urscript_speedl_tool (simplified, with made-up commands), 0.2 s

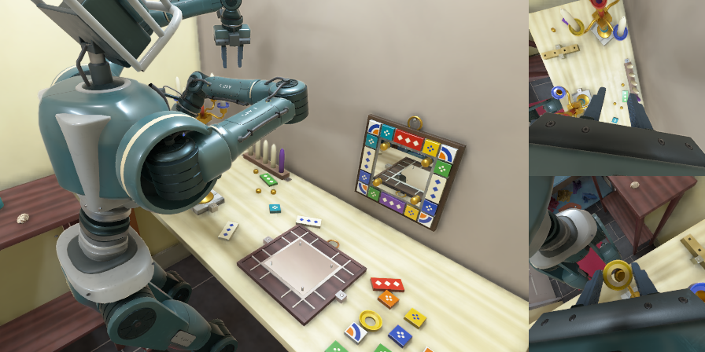R -284 458 887, -54 81 -23, -38 1 92, 51. L -106 288 1176, -5 98 21, 97 -1 25, 39. Base. Camera 707, 1 53 85, 100 -1 0

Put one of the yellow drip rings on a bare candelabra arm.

right: speedl(in_tool([-0.013, 0.012, 0.030, 0.00, 0.00, 0.00]), a=5)
right: rq_move(144)
left: speedl(in_tool([0.000, 0.000, 0.000, 0.00, 0.00, 0.00]), a=5)
left: rq_move(164)
set_base([0.000, 0.000, 0.00])
